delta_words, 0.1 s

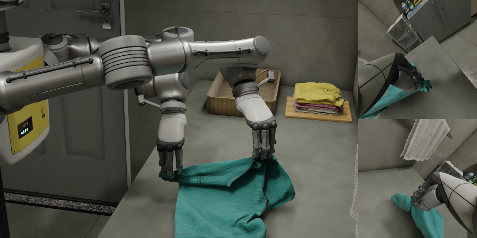R 210 581 1177, 9 99 -7, 25 -9 -96, 0, tips 17 44 134, 27 55 136, 4 54 136, -11 52 131. L -25 646 1203, 7 100 -1, 7 0 100, 0, tips 17 -40 135, 26 -54 136, 9 -55 138, -11 -52 131. Base. Camera 726, 0 38 92, 100 0 0

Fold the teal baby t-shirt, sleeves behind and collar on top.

R right 4 down 11 away 14 ccw 1t504533484i493479490m501490495 L right 2 down 11 away 13 ccw 1t505464484i494519490m496514492r500500500 B500500500
